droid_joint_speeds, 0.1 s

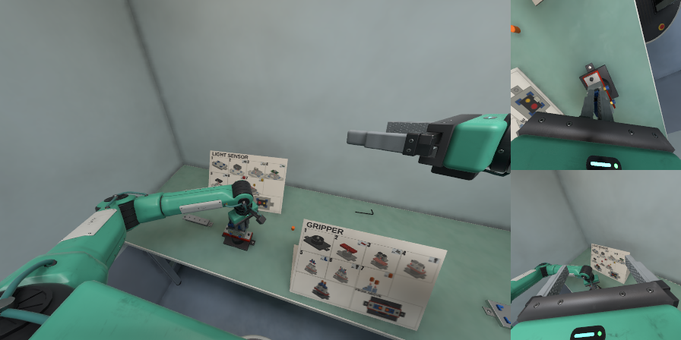R joints 69 38 -20 142 -108 86 45, 437 -104 1506, 64 70 -32, 71 -69 -11, 110. L joints 53 41 -73 108 -119 90 -65, 514 174 991, 1 0 -100, -79 61 0, 8. Torso joints 836. Base. Head 15 40. Camera 138 22 1637, 74 20 -64, 26 -96 0

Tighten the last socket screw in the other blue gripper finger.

[0.00, 0.00, 0.00, 0.00, 0.00, 0.00, 0.00, 0.00, -0.11, -0.05, 0.16, -0.03, -0.06, 0.10, 0.98, 1.00, -0.001, 0.000, 0.000, 0.00, 0.00, 0.00]
